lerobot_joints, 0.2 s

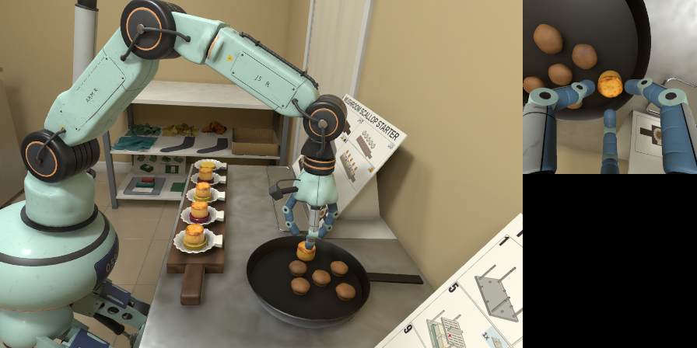R joints 16 26 80 3 63 -102, 524 -152 62, 0 0 -100, 10 100 0, 44, tips 0 -30 146, 26 15 147, -26 15 146. Torso joints 172. Base. Camera 385 -740 466, 5 91 -42, 100 -2 7
{"j1.pos": 16.2, "j2.pos": 26.4, "j3.pos": 79.7, "j4.pos": 3.3, "j5.pos": 63.3, "j6.pos": -101.8, "grip.pos": 31, "thumb_x.pos": 0.0, "thumb_y.pos": -30.0, "thumb_z.pos": 146.3, "index_x.pos": 26.0, "index_y.pos": 14.8, "index_z.pos": 146.7, "middle_x.pos": -26.0, "middle_y.pos": 15.3, "middle_z.pos": 146.5, "t1.pos": 171.8, "forward.pos": 0.0, "left.pos": 0.0, "turn_left.pos": 0.0}

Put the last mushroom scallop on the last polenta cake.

{"j1.pos": 16.0, "j2.pos": 27.7, "j3.pos": 81.2, "j4.pos": 3.4, "j5.pos": 60.4, "j6.pos": -101.8, "grip.pos": 31, "thumb_x.pos": 0.0, "thumb_y.pos": -30.1, "thumb_z.pos": 146.3, "index_x.pos": 26.1, "index_y.pos": 14.8, "index_z.pos": 146.6, "middle_x.pos": -26.7, "middle_y.pos": 14.6, "middle_z.pos": 146.5, "t1.pos": 171.7, "forward.pos": -0.3, "left.pos": 0.2, "turn_left.pos": 0.0}
